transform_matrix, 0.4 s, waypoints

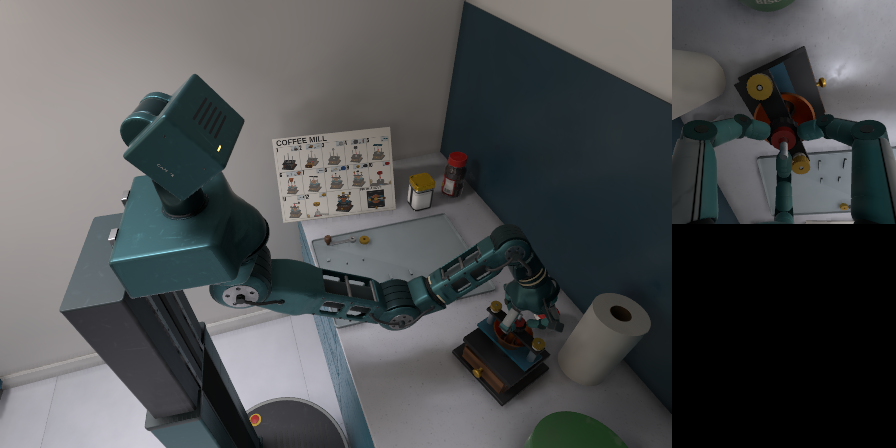R 657 -67 182, 0 -1 -100, -84 54 0, 35, tips 0 -26 136, 22 13 136, -22 13 137. Base. Camera 180 -501 991, 11 72 -68, 98 -19 -4
matrix: -0.538 -0.843 0.000 0.657 -0.843 0.538 -0.009 -0.067 0.007 -0.005 -1.000 0.182; gripper: 0.035; thumb: 0.000 -0.026 0.136; index: 0.022 0.013 0.136; middle: -0.022 0.013 0.137
base: 0.000 0.000 0.000

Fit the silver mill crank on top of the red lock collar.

matrix: -0.538 -0.843 0.000 0.656 -0.843 0.538 -0.009 -0.067 0.007 -0.005 -1.000 0.242; middle: -0.023 0.013 0.137
